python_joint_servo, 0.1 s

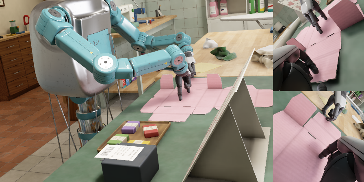R joints 55 12 -55 69 71 -67 -47, 505 -2 15, 1 1 -100, 8 100 1, 62, tips 15 -7 124, 15 97 126, 6 43 74. L joints 21 42 -20 96 76 -62 -45, 467 248 8, 7 -12 -99, -53 84 -14, 14, tips 17 -27 106, 17 -67 107, 6 -44 74. Torso joints 350. Base. Camera 933 -1423 501, -40 87 -29, 92 38 -13
right.servo_j([0.961, 0.218, -0.967, 1.210, 1.247, -1.168, -0.822])
right.gripper.move(0.062)
right.move_thumb(0.015, -0.007, 0.124)
right.move_index(0.015, 0.097, 0.126)
right.move_middle(0.006, 0.043, 0.074)
left.servo_j([0.365, 0.742, -0.344, 1.676, 1.319, -1.083, -0.787])
left.gripper.move(0.014)
left.move_thumb(0.017, -0.027, 0.106)
left.move_index(0.017, -0.067, 0.107)
left.move_middle(0.006, -0.044, 0.074)
torso.move(0.350)
base.move(0.000, 0.000, 0.000)

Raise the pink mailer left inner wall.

right.servo_j([0.950, 0.208, -0.974, 1.178, 1.243, -1.153, -0.843])
right.gripper.move(0.048)
right.move_thumb(0.015, -0.001, 0.126)
right.move_index(0.014, 0.101, 0.125)
right.move_middle(0.006, 0.044, 0.073)
left.servo_j([0.362, 0.725, -0.353, 1.655, 1.307, -1.065, -0.797])
left.move_thumb(0.017, -0.026, 0.106)
left.move_index(0.017, -0.068, 0.107)
